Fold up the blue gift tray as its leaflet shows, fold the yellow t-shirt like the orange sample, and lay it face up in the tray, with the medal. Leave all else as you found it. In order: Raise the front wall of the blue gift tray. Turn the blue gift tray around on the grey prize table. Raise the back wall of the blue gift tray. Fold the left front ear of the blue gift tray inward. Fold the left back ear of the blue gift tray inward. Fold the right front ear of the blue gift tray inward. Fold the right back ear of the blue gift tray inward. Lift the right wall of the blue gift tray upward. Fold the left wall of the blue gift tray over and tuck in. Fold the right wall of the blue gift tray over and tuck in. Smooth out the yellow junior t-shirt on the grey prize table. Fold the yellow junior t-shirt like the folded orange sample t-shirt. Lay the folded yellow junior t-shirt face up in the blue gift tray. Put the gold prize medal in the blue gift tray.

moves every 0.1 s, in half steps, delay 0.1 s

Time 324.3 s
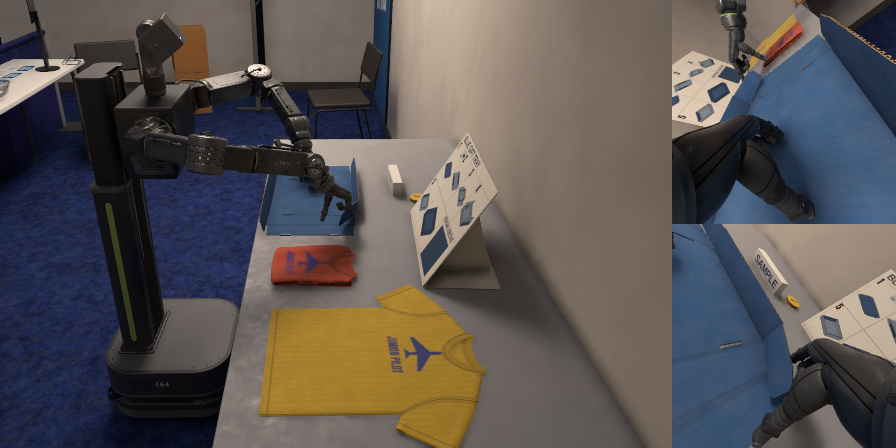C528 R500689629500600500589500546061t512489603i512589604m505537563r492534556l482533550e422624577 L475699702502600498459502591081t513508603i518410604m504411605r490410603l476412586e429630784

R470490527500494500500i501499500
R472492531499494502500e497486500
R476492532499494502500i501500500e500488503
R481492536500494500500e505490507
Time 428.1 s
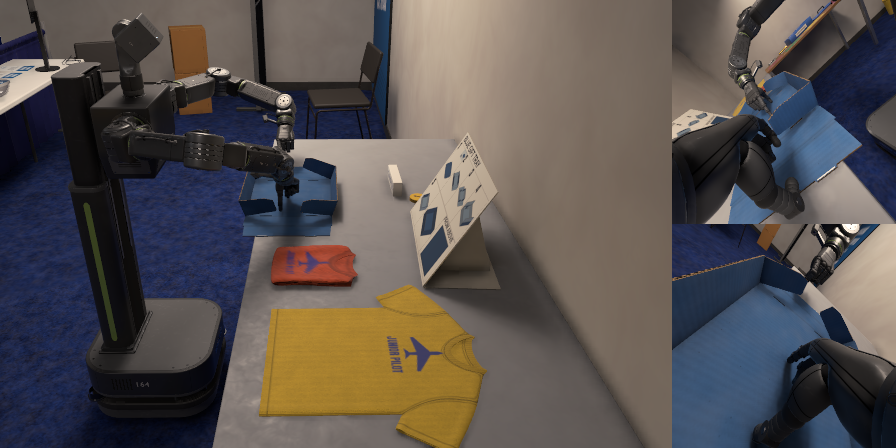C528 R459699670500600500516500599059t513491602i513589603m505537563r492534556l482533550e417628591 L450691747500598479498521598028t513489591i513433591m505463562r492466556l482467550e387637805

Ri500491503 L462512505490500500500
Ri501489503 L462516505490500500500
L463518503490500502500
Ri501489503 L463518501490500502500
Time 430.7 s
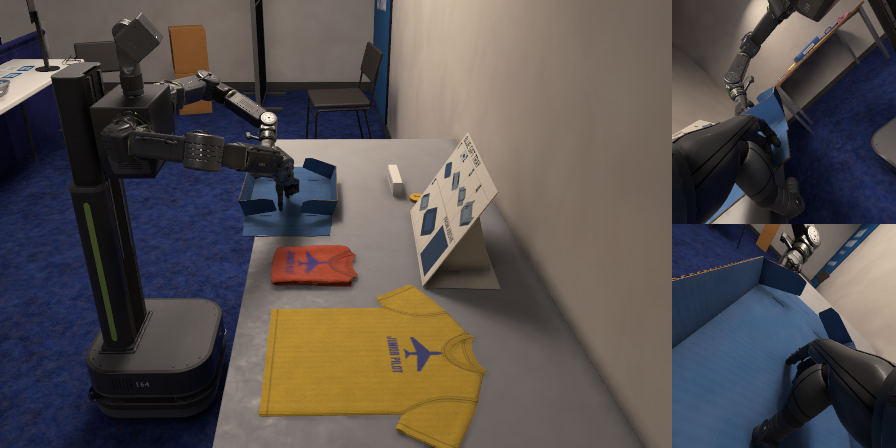C528 R459699670500600501516499599058t514491602i513586605m505537563r492534556l482533550e417628590 L433704747501593463498537593028t513489591i513433591m505463562r492466556l482467550e374642810

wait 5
Li499500500
hold
Li500500499
hold
hold
L500500487
L500498474
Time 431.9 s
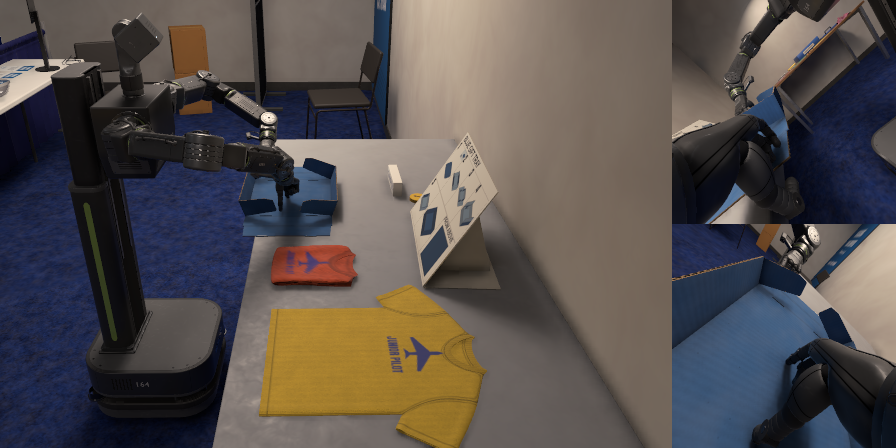C528 R459699670500600501516499599058t514491602i513586605m505537563r492534556l482533550e417628590 L433704747501593463498537593028t513489591i513433591m505463562r492466556l482467550e374642810

L500498466500502500500
L501496464
L500492469
L500486474
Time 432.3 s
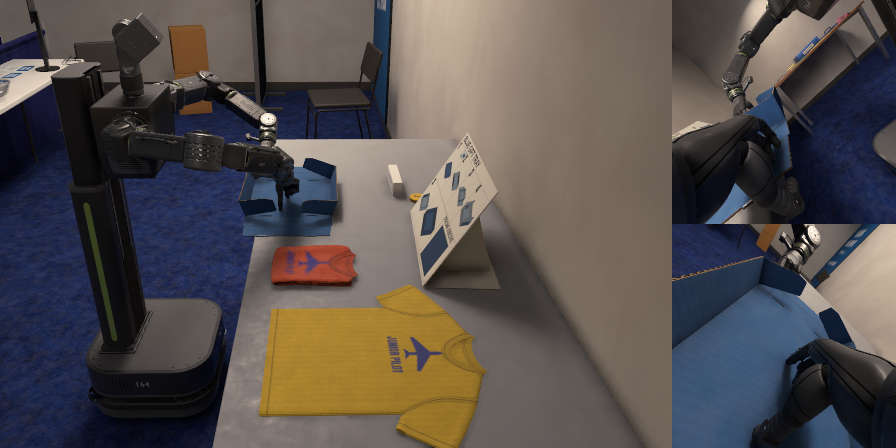C528 R459699670500600501516499599058t514491602i513586605m505537563r492534556l482533550e417628590 L433704742500593463499537593028t513489591i513433591m505463562r492466556l482467550e376642810

L501478483
L500472490
L501468496503500500500
L502468494
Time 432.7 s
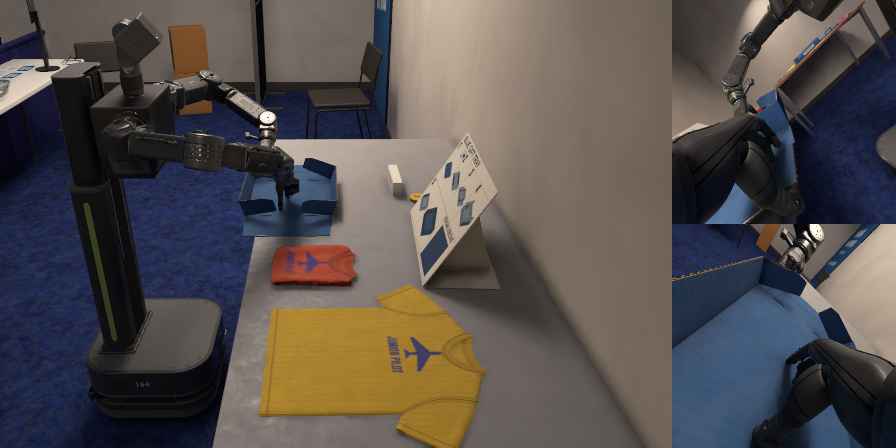C528 R459699670500600501516499599058t514491602i513586605m505537563r492534556l482533550e417628590 L434700739500593463499537593028t513489591i513433591m505463562r492466556l482467550e376641810

L509470492503500500500
L518472491503500500500t501499500
L525476492
L526476490504500501500
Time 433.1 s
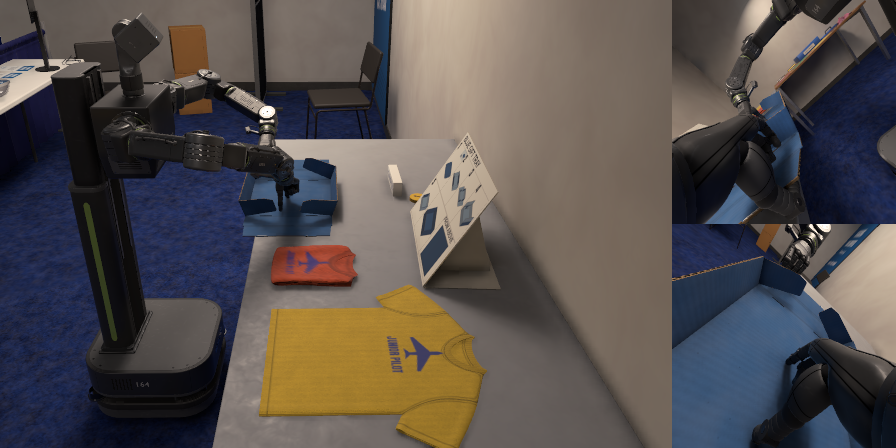C528 R459699670501600501516499599058t514491602i513586605m505537563r492534556l482533550e417628590 L435695739501593464499536593029t513489591i513433591m505463562r492466556l482467550e376640810

L526478490t499499499
L527478489504500501500e525484492
L527478489506500499500e523486491
L526478488t498498499
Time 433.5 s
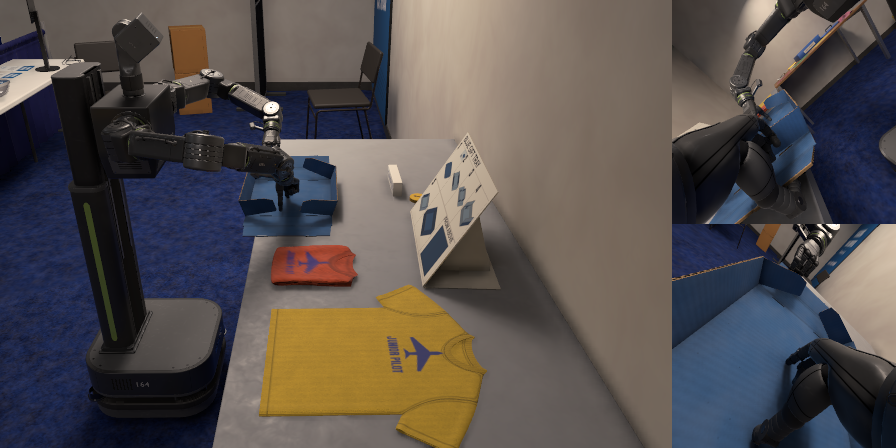C528 R459699670501600501516499599058t514490602i513586605m505537563r492534556l482533550e417628590 L439692738500594466499534594029t514489591i513433591m505463562r492466556l482467550e380639809

Rt500503500 L527478486506500499500
L527478486506500499500
L527480483506500499500t498499499
L526480485506500499500
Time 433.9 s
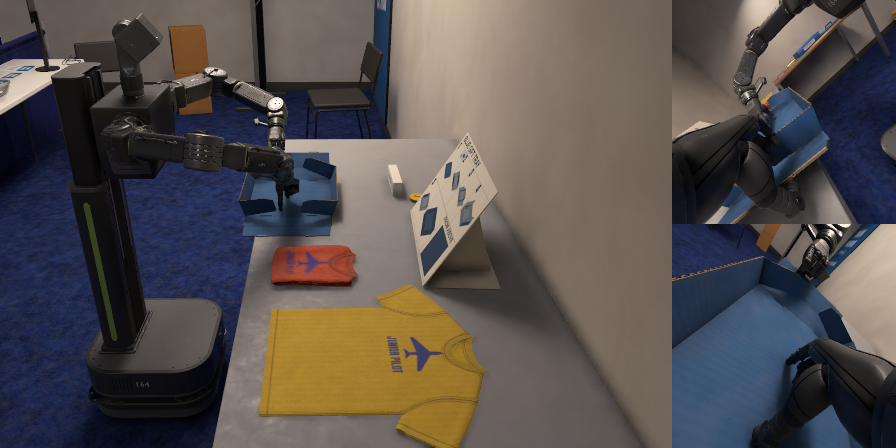C528 R459699670501600501516499599059t514490602i513586605m505537563r492534556l482533550e417628590 L444688736500595468499532595028t513488591i513433591m505463562r492466556l482467550e384637807

L527480483506500499500
Rt501503501 L527480483506500499500
L527482481506500499500
L525482482506500499500
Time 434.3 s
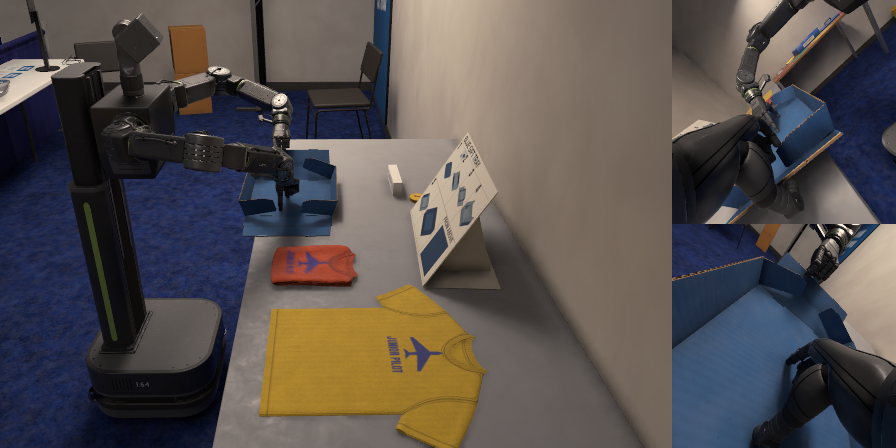C528 R459699670501600501516499599059t514490602i513586605m505537563r492534556l482533550e417628590 L448685734500596471499529596028t513488590i513433591m505463562r492466556l482467550e388636805

Rt501504501 L527482481506500499500
L527484481
L526484478504500501500
L525486479506500499500
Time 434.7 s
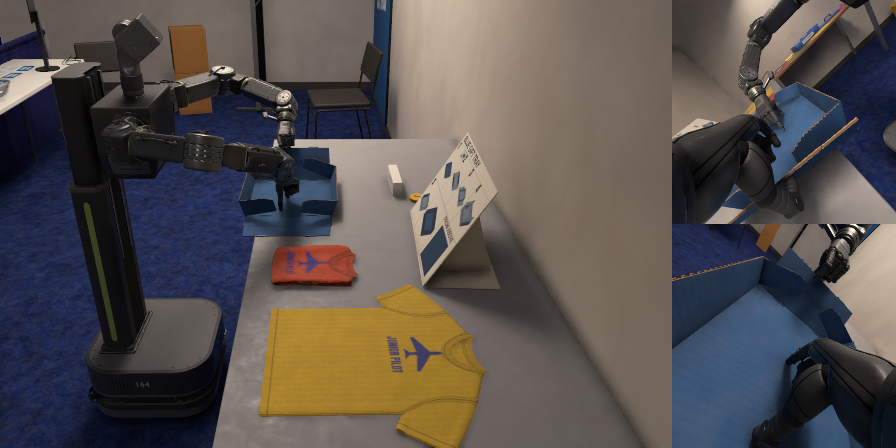C528 R459699670501600501516499599058t514490602i513586605m505537563r492534556l482533550e417628590 L454682731500597474499526597028t512488590i513433591m505463562r492466556l482467550e394634801

Rt501503500 L525486476506500499500e528482479
L522486477506500499500t500500499
L516484474507500501500
Rt501503501 L509482471508500499500t500501500
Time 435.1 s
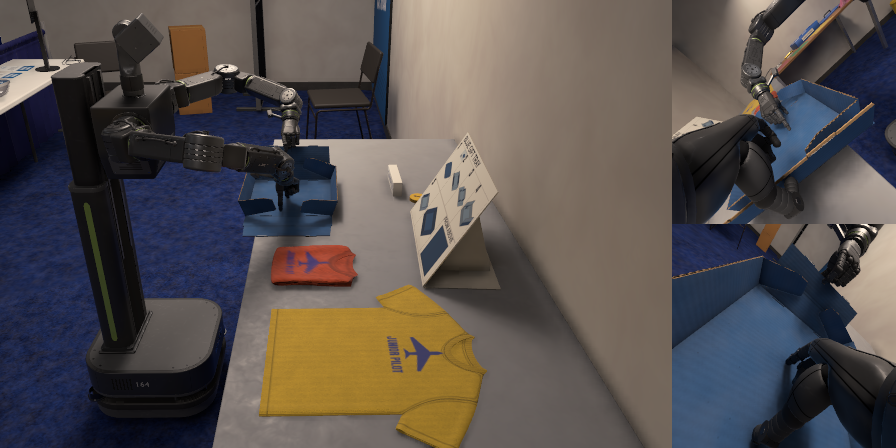C528 R459699670501600501516499599059t514490602i513586605m505537563r492534556l482533550e417628590 L457680728500597477499523597028t513488590i513433591m505463562r492466556l482467550e398632799

L504484467508500499500t499500500
L501486464508500499500
Rt501504501 L499488463507500501500t500499500
L501490464507500501500
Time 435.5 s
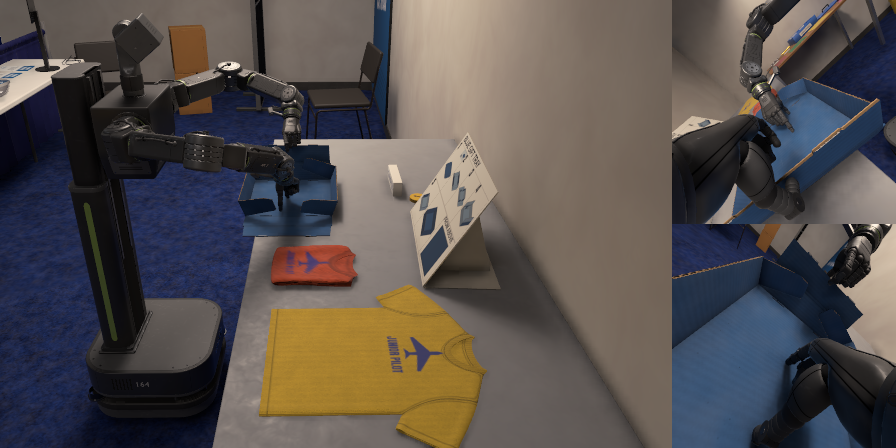C528 R459699670501600501516499599059t514490602i513586605m505537563r492534556l482533550e417628590 L458677724500598481499519598029t513489591i513433591m505463562r492466556l482467550e401629796

L500492474
Rt501503501 L500496484
Lt499499499
hold
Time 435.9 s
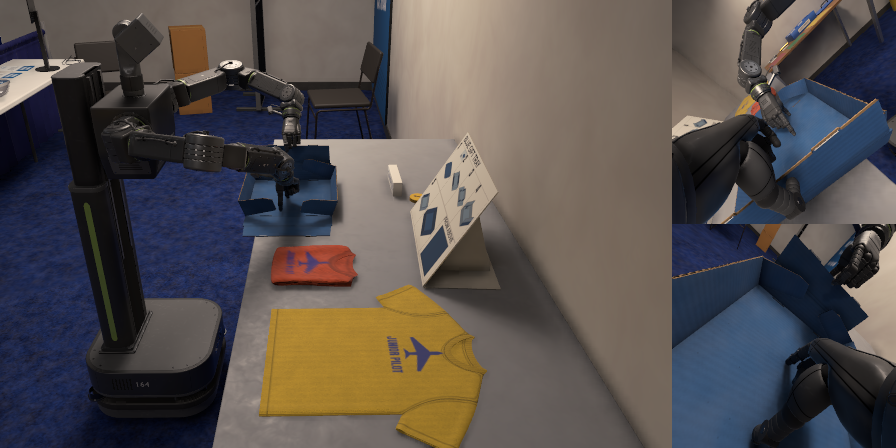C528 R459699670500600501516499599058t514490602i513586605m505537563r492534556l482533550e417628590 L458676719500599484499516599028t513489591i513433591m505463562r492466556l482467550e403628794

hold
Rt501503500
hold
Lt500499499
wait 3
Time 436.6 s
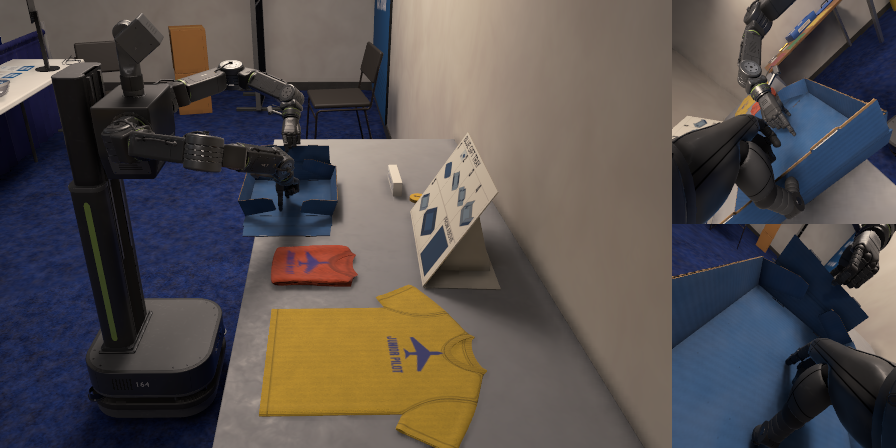C528 R459699670501600501516499599059t514490602i513586605m505537563r492534556l482533550e417628590 L458676719500599484499516599028t514488590i513433591m505463562r492466556l482467550e403628794

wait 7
Lt501500500
Rt501504501
hold
Rt502504501 Lt501500500
hold
hold
hold
hold
hold
Rt502503501
hold
hold
hold
Ri500490502
hold
hold
hold
Rt502503500
hold
hold
hold
hold
hold
Lt500500499
hold
hold
L501498493503498500500
L500498487
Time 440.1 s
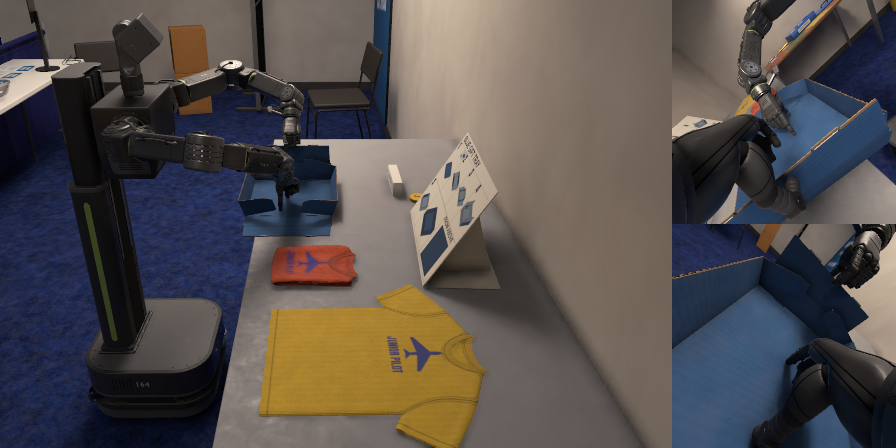C528 R459699670501600501516499599059t514490602i513586605m505537563r492534556l482533550e417628590 L458676719500599484499516599028t514489590i513433591m505463562r492466556l482467550e403628794

L501498483
L503498481503500500500
L503498481
L501498483
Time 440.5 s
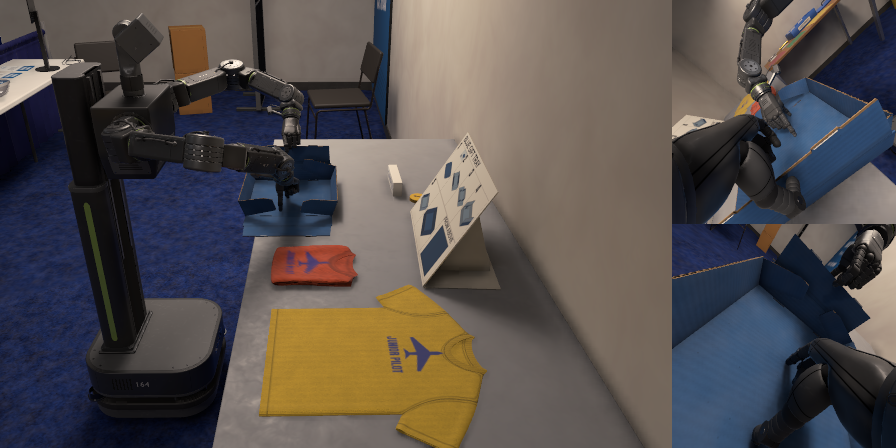C528 R459699670501600501516499599059t514490602i513586605m505537563r492534556l482533550e417628590 L458676718500599485498515599028t514489590i513433591m505463562r492466556l482467550e404627793

L501498483
L501498483
L500498482
L500498482t499500500
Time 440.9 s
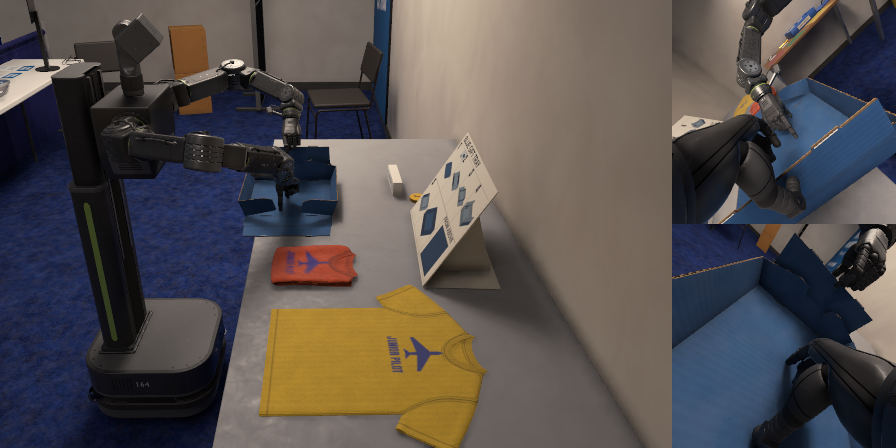C528 R459699670501600501516499599059t514490602i513586605m505537563r492534556l482533550e417628590 L459675715500599486498514599028t514489590i513433591m505463562r492466556l482467550e405627791

Ri501489502 L500498482
L501500483
L501500483
L501500483e506494492
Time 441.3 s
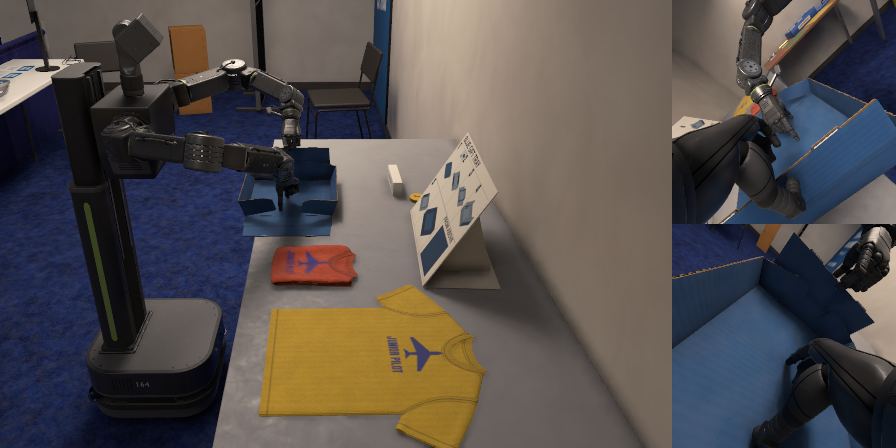C528 R459699670501600501516499599059t514490602i513586605m505537563r492534556l482533550e417628590 L459675713500599486498514599029t514489591i513433591m505463562r492466556l482467550e406626790

L501500483t500499499e508492491
L501500483
L500502484
L498502483t500499499
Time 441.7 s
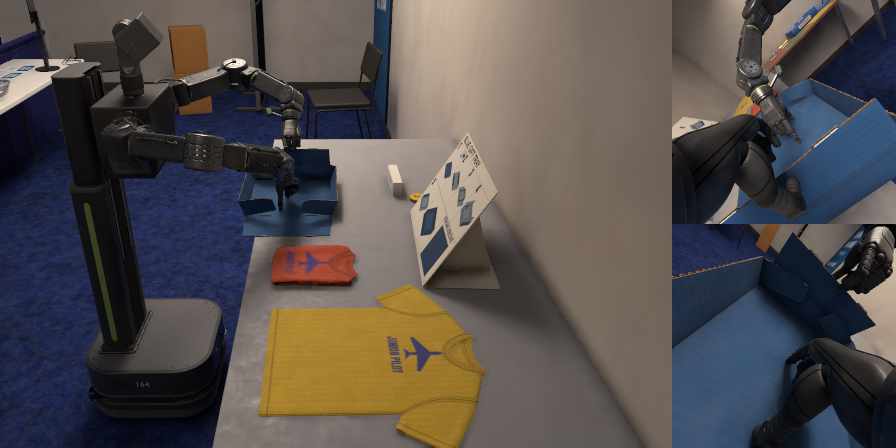C528 R459699670501600501516499599059t514490602i513586604m505537563r492534556l482533550e417628590 L459675710500599486498514599028t514489590i513433591m505463562r492466556l482467550e408625789

L500502482
L500502482
L500502482t500499499
L500502482
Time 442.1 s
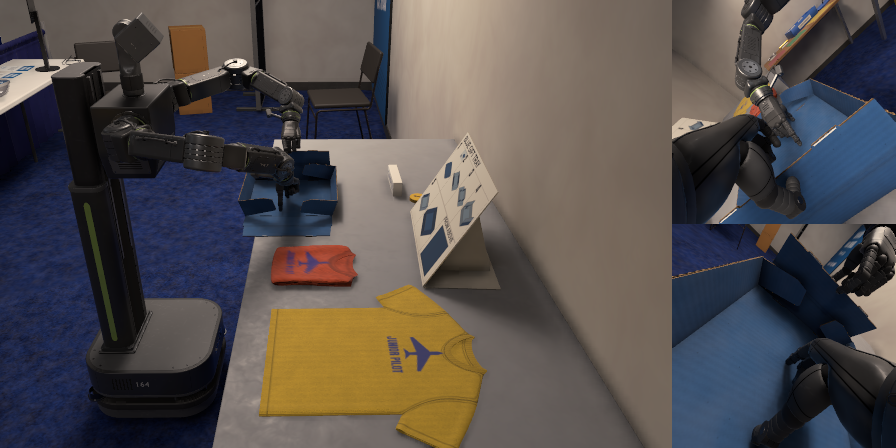C528 R459699670501600501516499599059t514490602i513586605m505537563r492534556l482533550e417628590 L459675708500599486498514599028t514489590i513433591m505463562r492466556l482467550e409625787

L500504482
Rt502504501 L500504482
L500504482
L500504482
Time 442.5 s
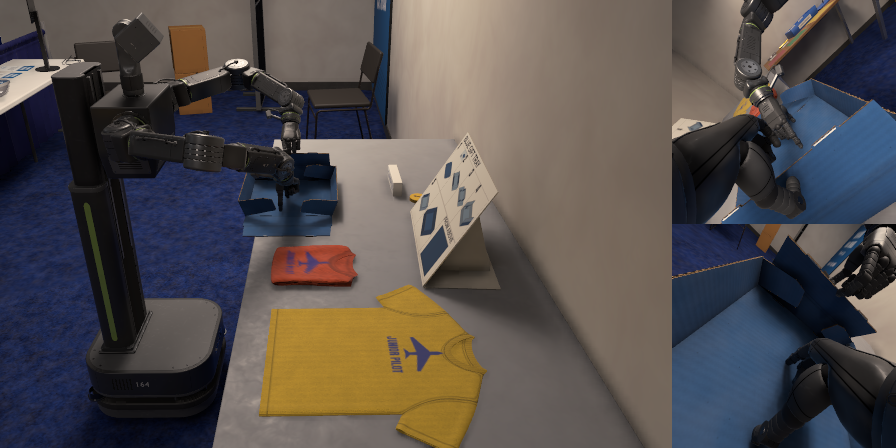C528 R459699670501600501516499599059t514490602i513586605m505537563r492534556l482533550e417628590 L459676706500599486498514599028t514489590i513433591m505463562r492466556l482467550e410625786

L500500500
hold
L501498506
Lt499499500
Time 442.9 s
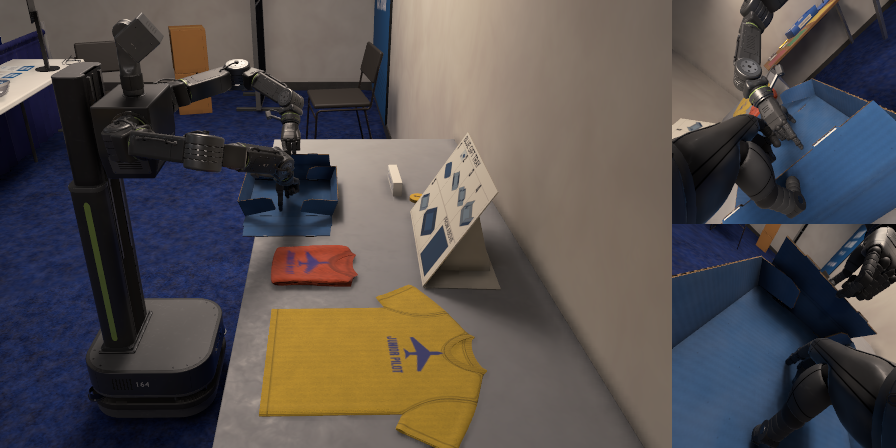C528 R459699670501600501516499599058t514490602i513586605m505537563r492534556l482533550e417628590 L459676705500599486498514599028t514488590i513433591m505463562r492466556l482467550e410626786

hold
hold
Rt502503500
hold
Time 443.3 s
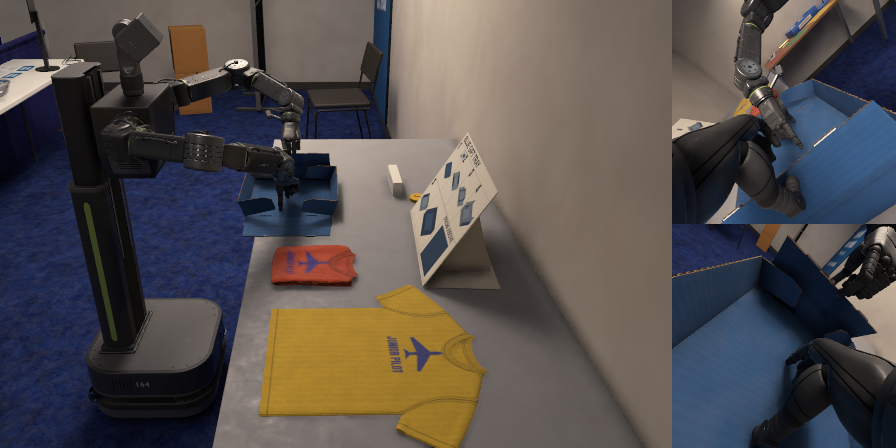C528 R459699670501600501516499599058t514490602i513586605m505537563r492534556l482533550e417628590 L459676706500599486498514599028t514488590i513433591m505463562r492466556l482467550e410626786

hold
Rt502503501
Lt498500500
hold
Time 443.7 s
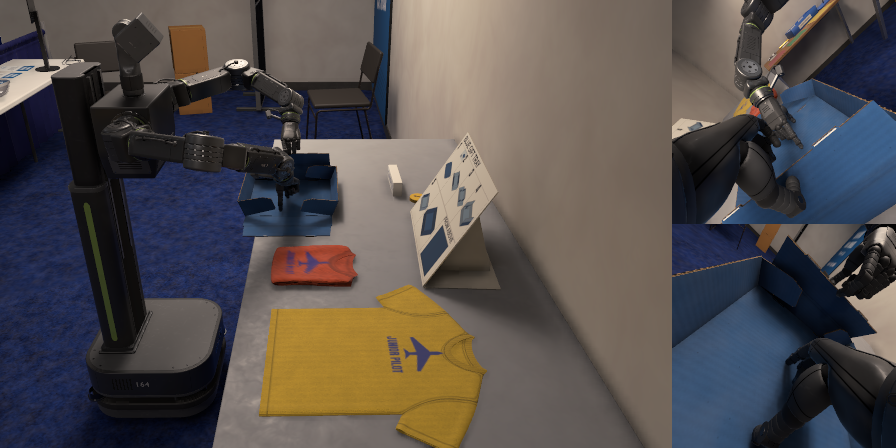C528 R459699670501600501516499599059t514490602i513586605m505537563r492534556l482533550e417628590 L459676706500599486498514599028t514488590i513433591m505463562r492466556l482467550e410626786

Rt502504501i500490502
hold
Lt498499499
hold
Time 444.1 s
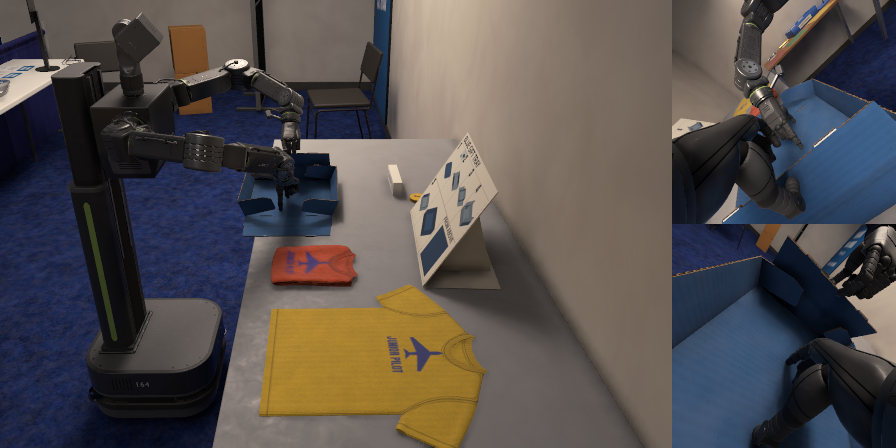C528 R459699670501600501516499599058t514490602i513586604m505537563r492534556l482533550e417628590 L459676706500599486498514599028t513489591i513433591m505463562r492466556l482467550e410626786

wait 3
Rt503503501 Lt499499500
hold
Ri501490502 Lt500499500
hold
hold
Rt502503500
hold
hold
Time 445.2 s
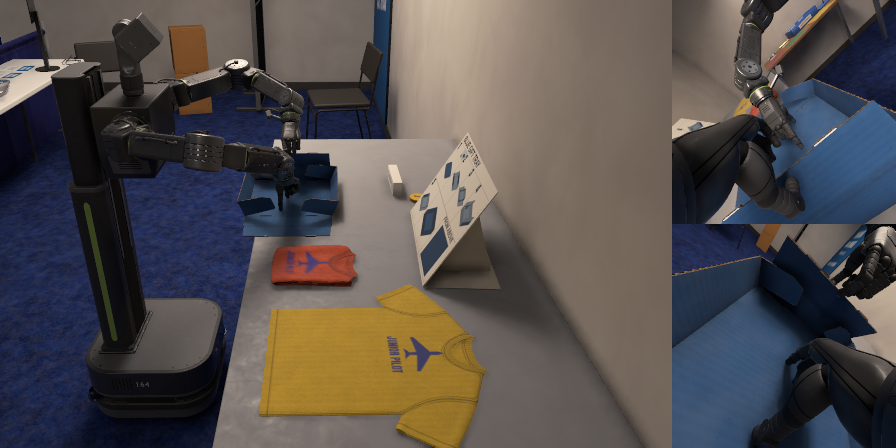C528 R459699670501600501516499599058t514490602i513586604m505537563r492534556l482533550e417628590 L459676706500599486498514599028t513488591i513433591m505463562r492466556l482467550e410626786

hold
hold
Lt499499500
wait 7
Rt502504501
Lt499500499
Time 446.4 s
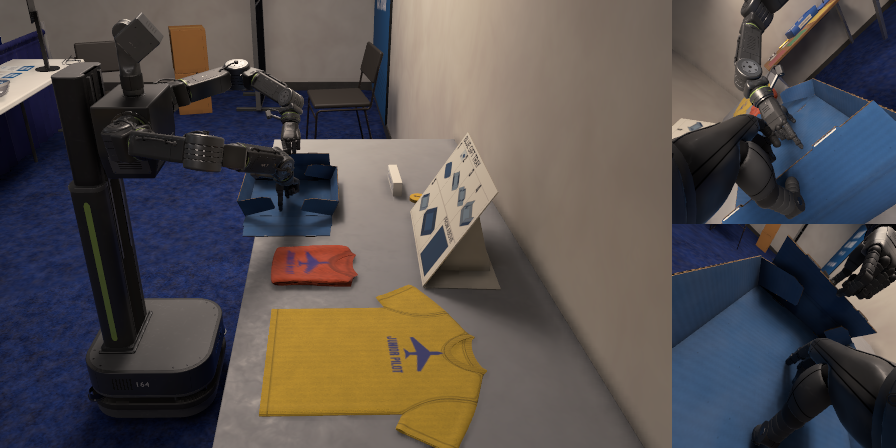C528 R459699670501600501516499599059t514490602i513586604m505537563r492534556l482533550e417628590 L459676706500599486498514599028t513488591i513433591m505463562r492466556l482467550e410626786

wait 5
Rt502503501
Lt499499500
L501502498
Ri500490502 L500500513
L500498534
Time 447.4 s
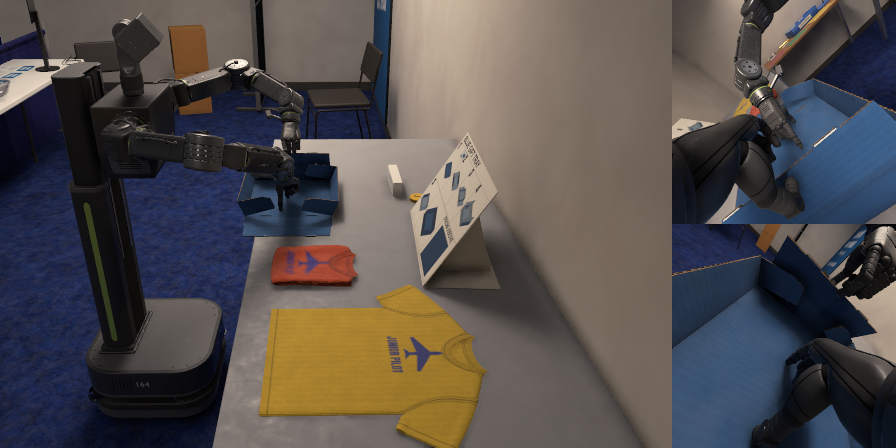C528 R459699670501600501516499599058t514490602i513585605m505537563r492534556l482533550e417628590 L459676706500599486498514599028t513488590i513433591m505463562r492466556l482467550e410626786

L498498550t499500500
L498500556
L500506557497500500500e473510529
L500510557494500501500e470510530
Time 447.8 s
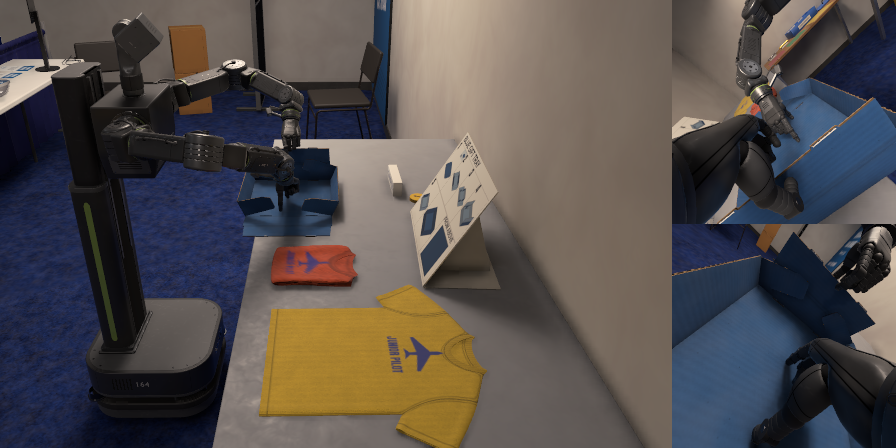C528 R459699670501600501516499599058t514490603i513586604m505537563r492534556l482533550e417628590 L458675713500599486498514599028t512488590i513433591m505463562r492466556l482467550e406627791

L500514557t501500500e471514528
L499518554497500500500e474518525
L499524551503500500500e478516521
L499530548507500501500e483508514
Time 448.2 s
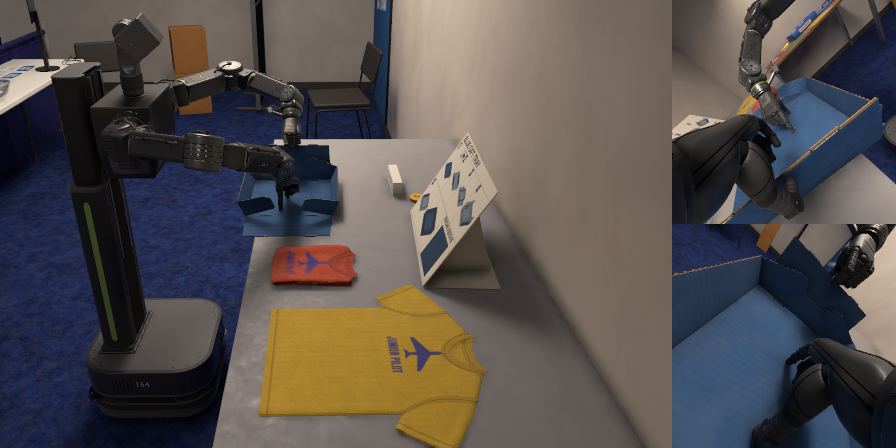C528 R459699670501600501516499599058t514490603i513586604m505537563r492534556l482533550e417628590 L458677723501598483498517598028t512488590i513433591m505463562r492466556l482467550e401629796

L500534544
L501536543
L501536540504500501500
L500530541
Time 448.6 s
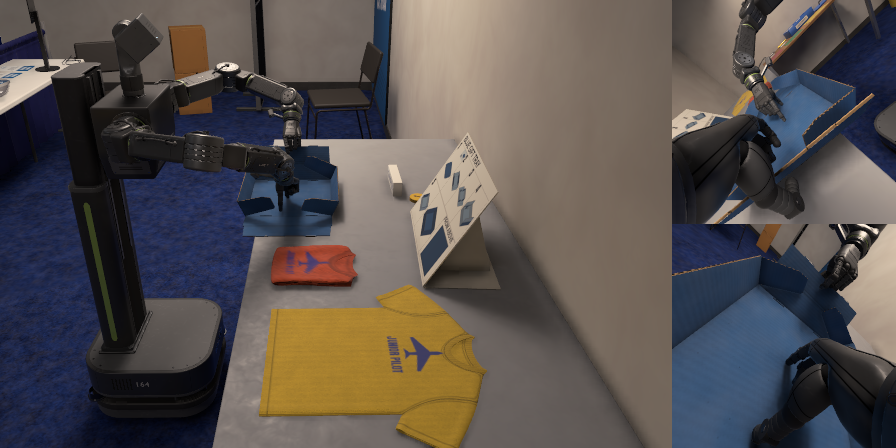C528 R459699670501600501516499599058t514491603i513586604m505537563r492534556l482533550e417628590 L458683732500599485498515599028t513488590i513433591m505463562r492466556l482467550e398631798

Ri501490502 L500512541
L500492544
L500470531503500500500
L500454510506500499500
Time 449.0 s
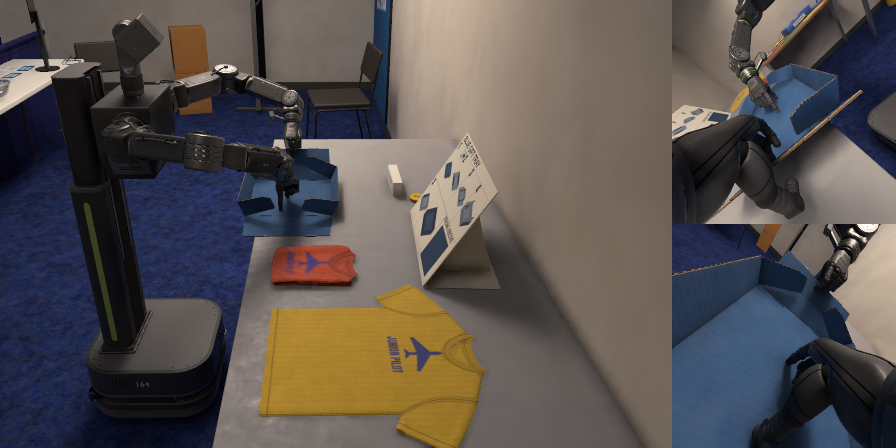C528 R459699670501600501516499599058t514490603i513585605m505537563r492534556l482533550e417628590 L458686740500599486498514599028t513488590i513433591m505463562r492466556l482467550e395633800

L501444493507500501500
L500444487509500502500e505470494
L500458490507500501500e505472494
Le503484497
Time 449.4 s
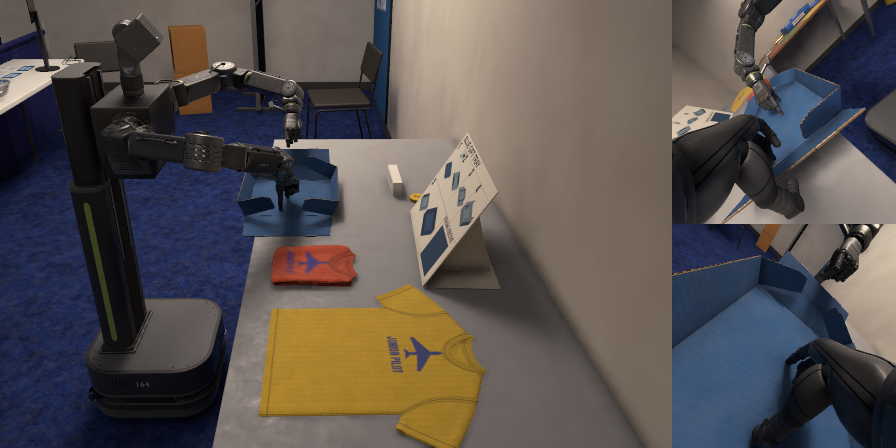C528 R459699670501600501516499599058t514490603i513585605m505537563r492534556l482533550e417628590 L458677741500599490498510599028t513488590i513433591m505463562r492466556l482467550e395630801

hold
hold
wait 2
L501500496
L501500493
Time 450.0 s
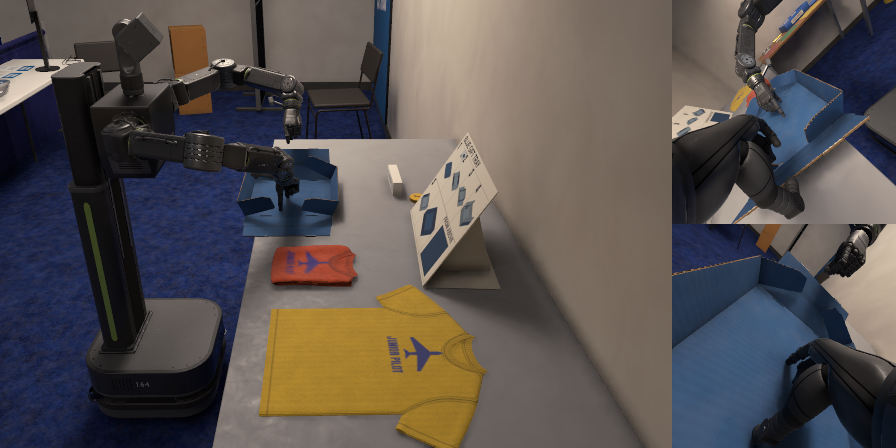C528 R459699670501600501516499599058t514490603i513585605m505537563r492534556l482533550e417628590 L458675741500600492498508600028t513488590i513433591m505463562r492466556l482467550e395628800

hold
hold
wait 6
Lt501501501i500498503m500500501
Lt501505508i500493510m500499513r500501505l500501501
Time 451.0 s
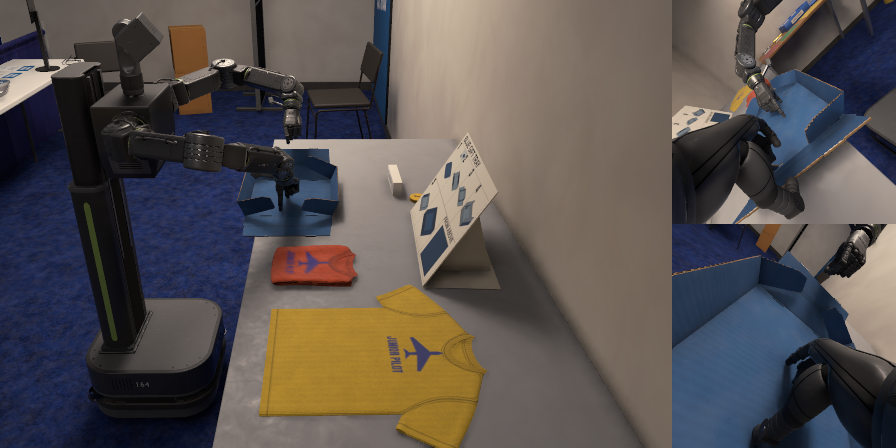C528 R459699670501600501516499599058t514490603i513585605m505537563r492534556l482533550e417628590 L458675740500600492498508600028t513489591i513432592m505463563r492466556l482467550e395628800

Lt502512512i502485513m499486531r499497526l501503514
Lt499518511i503485510m498460539r497471544l499488535
Lt501516506i504489504m499451528r497449539l494458537
Lt499510501m500466511r498450519l494447521
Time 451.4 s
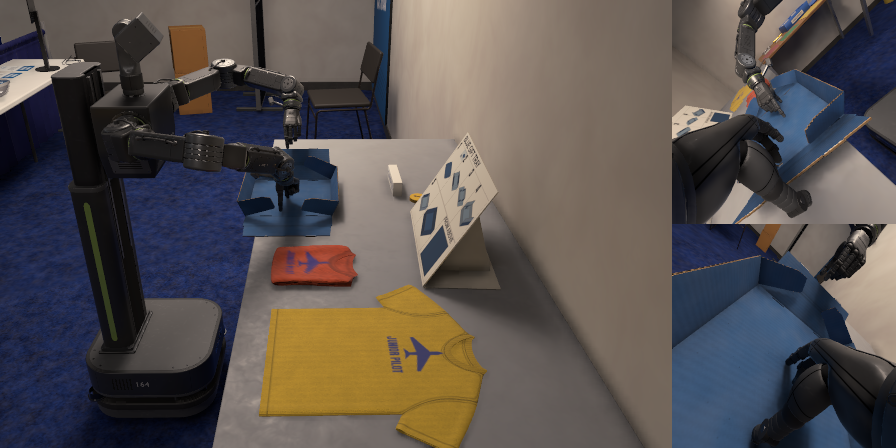C528 R459699670501600501516499599058t514490603i513585605m505537563r492534556l482533550e417628590 L458675740500600492498508600064t514504604i515415605m503439601r490453594l482465577e395628800

Lt499504499i502497499m500482500r501473502l496462503
Lm500492499r501488498l499481494
Ll500492496
hold
